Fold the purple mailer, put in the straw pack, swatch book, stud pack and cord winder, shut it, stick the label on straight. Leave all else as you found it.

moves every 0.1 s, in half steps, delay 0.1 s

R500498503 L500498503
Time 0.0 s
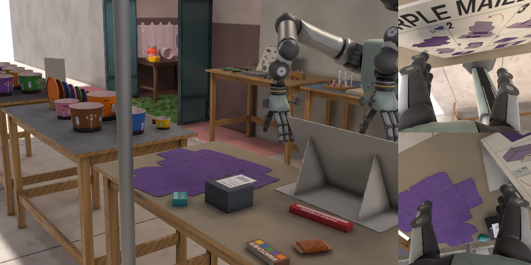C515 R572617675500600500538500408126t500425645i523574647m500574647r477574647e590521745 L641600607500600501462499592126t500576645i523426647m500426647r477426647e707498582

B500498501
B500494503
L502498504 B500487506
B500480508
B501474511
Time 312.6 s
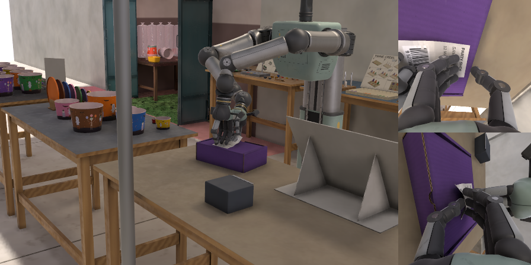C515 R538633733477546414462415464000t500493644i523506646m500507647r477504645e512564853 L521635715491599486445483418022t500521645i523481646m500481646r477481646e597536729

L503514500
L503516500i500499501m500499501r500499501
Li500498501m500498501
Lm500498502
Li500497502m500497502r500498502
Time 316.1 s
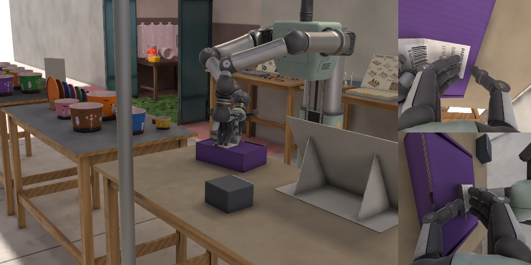C515 R538633732479548415461416463009t500489642i523515647m500516647r477515647e512566854 L520636716490598485446483418019t500521645i523483645m500484645r477484645e596538730

R500496503t500491504 Li500497503m500495503r500496503
R500494503t500490504 Li500496503r500496503
Rt500492503 Lm500495503r500496503
Rt500493502 Lr500496503
hold
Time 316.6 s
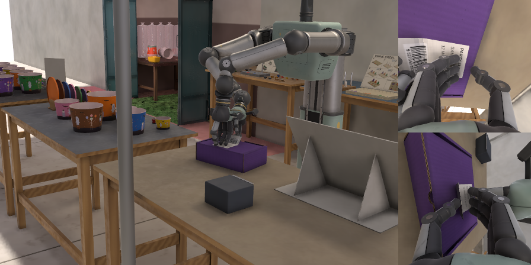C515 R538632733479548415461416462015t500483645i523515647m500516647r477515647e512566854 L520635715490599486446483417020t500521645i523482646m500482646r477482646e596538731

Rt500499500 Li500496502m500495502r500495502
Rt500503499 Lr500495502
R500502497e500494493 Li500496502m500495502
R498502496
hold
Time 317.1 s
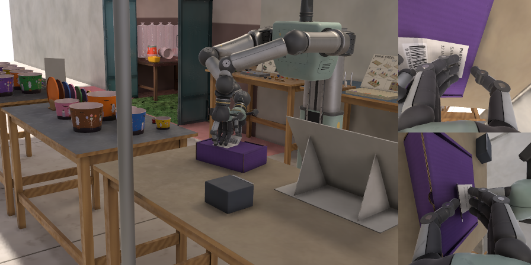C515 R538633733479548415461416462018t500481646i523515647m500516647r477515647e512565854 L520635715490599486446483417021t500521645i523481646m500481646r477481646e596537730

R497500498 Li500496502m500495502
Li500496503m500495503
hold
R500500500 Lr500495503
R503502502
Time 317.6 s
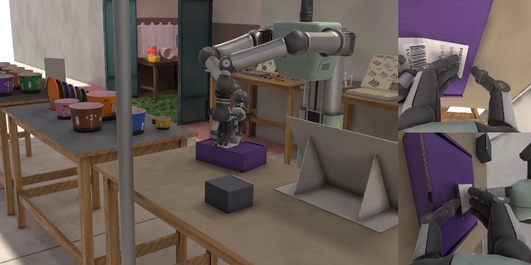C515 R537633732479548415461416462017t500482645i523515647m500516647r477515647e512565853 L520635715491599486446483417021t500521645i523481647m500481647r477481647e596537730

R506502505 Lm500494502r500495502
R507502508500502500500
R507500508
R510500507
R508500506
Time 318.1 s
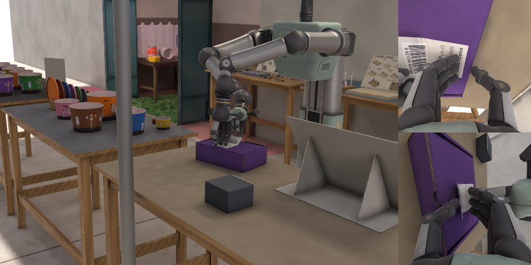C515 R539633734478548415461416463017t500482645i523515647m500516647r477515647e512565854 L520635715491599486446483417022t500521645i523481647m500481647r477481647e596537731

R507500508
R507500508
R510500507 Li500496502
R508500506
R507500508
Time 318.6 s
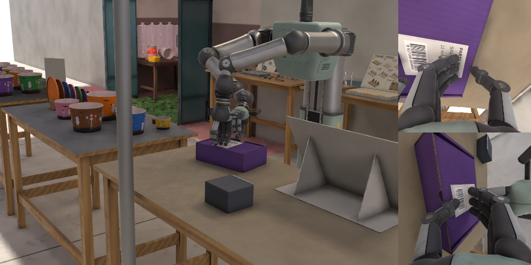C515 R541633737478548415461416463017t500482645i523515647m500516647r477515647e511566855 L520635715491599486446483417022t500521645i523481647m500481647r477481647e596537731

R507500508
R506500505 Li500497501
hold
Lr500495501
hold
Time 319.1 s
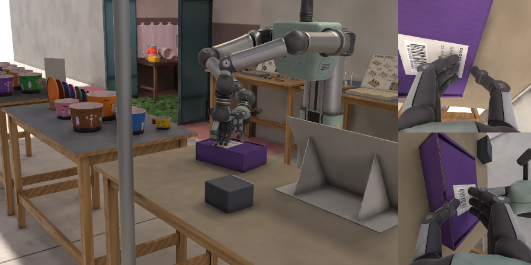C515 R543632738478548415461416463017t500482645i523515647m500516647r477515647e511566856 L520635715490599486446483417022t500521645i523481647m500481647r477481647e596537731

Lm500494502
R509502512502500504500e500492493 L504516498497504500500i500497502
R525504530506504512500 L506504495497508500500m500494502r500495502
R535516542508506519500 L506496489499510502500
R539534545510508523500e517508465 L499496484499512502500
R527550534510508523500e523508450 L495502486499510502500m500498501
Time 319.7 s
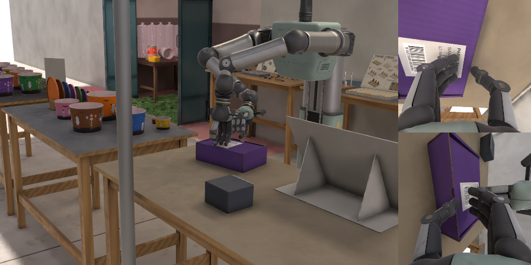C515 R546634744472549417467414460017t500482645i523515647m500516647r477516647e512566855 L520635714490598486442483420025t500521645i523478648m500478648r477478647e597536729

R512558514510508520500 L495510494i500501499r500500501
R498550499505506514500 L500516497i500503499m500502500r500501500
R493534492 L500522497m500503499r500502499
R493520492502500501500 L501522498i500502499m500504499r500503499
R495508494 L501522498m500504500r500503500
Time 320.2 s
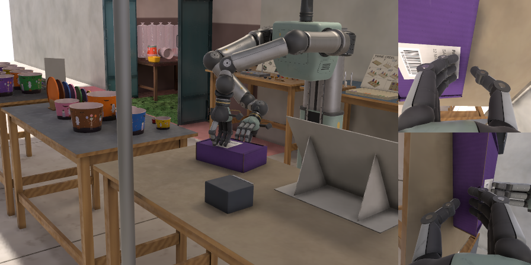C515 R549647748460549422477413457017t500482645i523515647m500516647r477516647e518569844 L519635712489598487439483423026t500521645i523480647m500477647r477477647e596537730

L505520504m500504501
L513518510m500503501r500502501
L520516520
R500500500 L528514526
Rr500501500 L533512533i500494503m500494503r500494503
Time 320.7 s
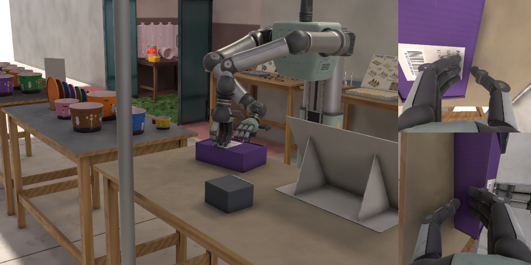C515 R548648747461550423477413456017t500482645i523515647m500516647r477515647e518570844 L521636714488598486439482423016t500521645i523486645m500487645r477487645e598537728

L533512536501500498500i500492503m500492503r500491503
L534512538502502497500i500491503m500490503r500490503
Rr500502501 L536512538504502495500i500490503m500489503r500489503
L536514538504500495500i500490503m500488503r500488503
Rr500503501 L535514537504500495500i500490503m500488503r500488503
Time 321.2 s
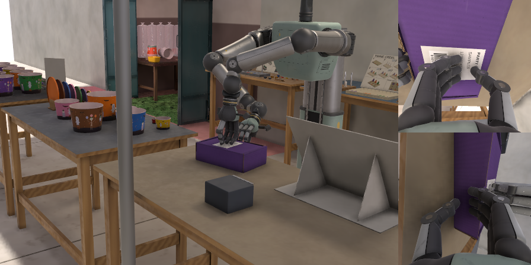C515 R548648747461549422477413456017t500482645i523515647m500516647r477515646e518570844 L528636722489599487439483423017t500521645i523485645m500486645r477486645e603535724

L532514534505500496500i500490504m500488504r500488504
L526514528i500490504
L520516520502500497500m500489503r500489503
Rr500503501 L516516515i500490503m500490503
L513516513502502497500
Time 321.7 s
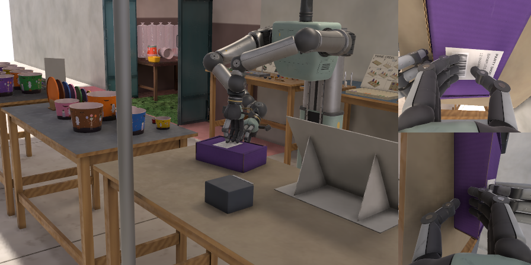C515 R548648747461549423477413456017t500482645i523515647m500516647r477515646e518570844 L534636729491599489439486422021t500521645i523482646m500482647r477481647e606534721

Rr500504501 Lm500490503
hold
hold
R502498501 Li500490502m500490502
R507492508t500497500i500504500m500503500r500508501 L505506504t500504500i500486502m500486502r500489502e494500505
R513484520t500494500i500507500m500507500r500512501 L503492502500498497500t500507500i500482501m500482501r500485501e496490505
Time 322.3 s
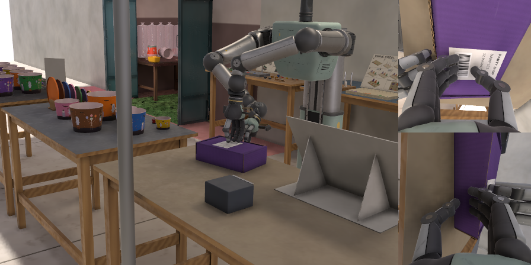C515 R548648747461549423477413456017t500482645i523515647m500516647r477516646e518570844 L534636730492599491438488422022t500521645i523481647m500481647r477479647e606534721

R513470535t500491500i500510500m500510500r500510500 L504468495t500510500i500480500m500479500r500481500e502482501
R511452549t500489500i500511500m500511500r500508499 L505442486499500502500t500512500i500485499m500483498r500484499e511468496
R496432560t500488500i500511500m500511500r500508499 L520422470t500511500i500497499m500496499r500496499
R482422567i500508500r500505500 L539420456i500504499m500504499r500503499
R468418561r500503500e459434569 L551424443m500507500r500505499
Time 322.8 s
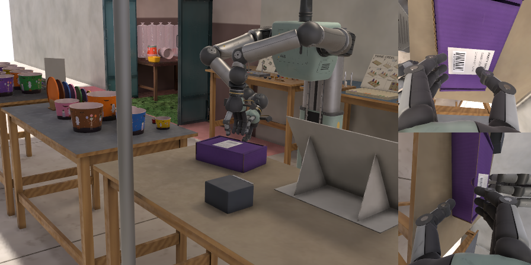C515 R550638757461550423477413456041t500470646i523528647m500528647r477530647e513561848 L536626726492599490439488422057t500533645i523459647m500458647r477459647e610527720

R462424556e466444587 L561436441r500504500
R462438549e470466591 L565452442i500502500r500502500
R468454538e479482580 L562466452
R481476521e491494548 L538482474
Re497500518 L515494491
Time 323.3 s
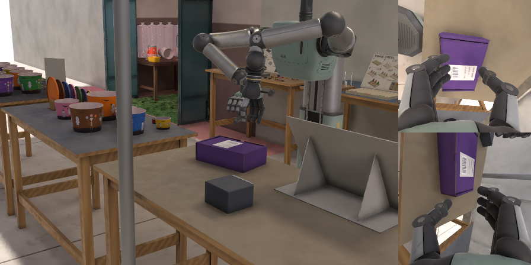C515 R541621770461550422477413456050t500465645i523533647m500533647r477533647e505548868 L550611712492599491439488422055t500537645i523464647m500464647r477464647e628518712

R500500503
hold
hold
hold
R505498504
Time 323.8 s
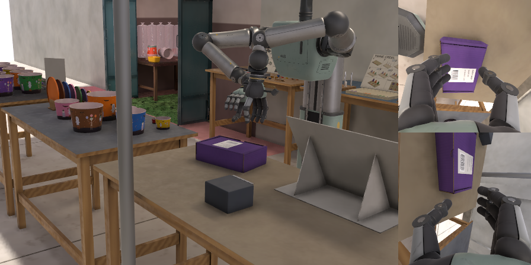C515 R539619771461550423477413456050t500465645i523533647m500533647r477533647e504547870 L553610710493599491439488422055t500537645i523464647m500464647r477464647e630518711

R506498505
hold
hold
hold
hold
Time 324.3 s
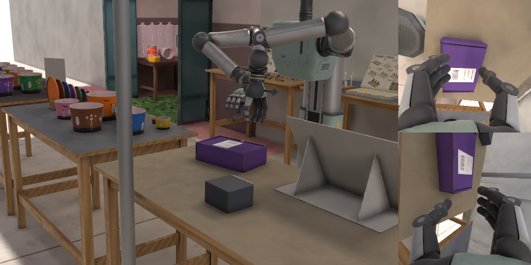C515 R540618772461550423477413456050t500465645i523533647m500533647r477533647e504547870 L553610710492599491439488422055t500537645i523464647m500464647r477464647e630518711

hold
hold
hold
hold
hold
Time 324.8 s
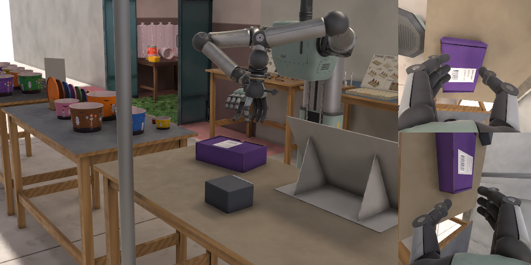C515 R540618772461550423477413456050t500465645i523533647m500533647r477533647e504547870 L553610710492599491439488422055t500537645i523464647m500464647r477464647e630518711

done
